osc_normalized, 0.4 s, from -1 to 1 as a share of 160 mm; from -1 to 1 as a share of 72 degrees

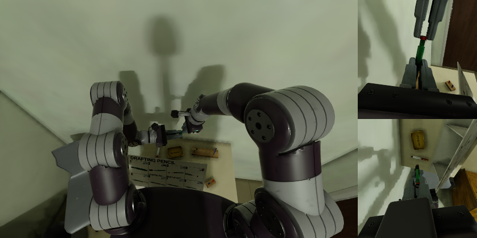R 407 28 422, 17 31 -94, -92 -29 -26, 11. L 414 59 363, 36 -91 -21, -92 -30 -27, 12. Base. Camera 18 11 975, 63 8 -78, 13 -99 0

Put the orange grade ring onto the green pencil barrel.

[0.003, 0.005, -0.020, 0.000, 0.000, 0.000, 0.81, 0.000, 0.000, 0.000, 0.000, 0.000, 0.000, 1.00, 0.000, 0.000, 0.000]
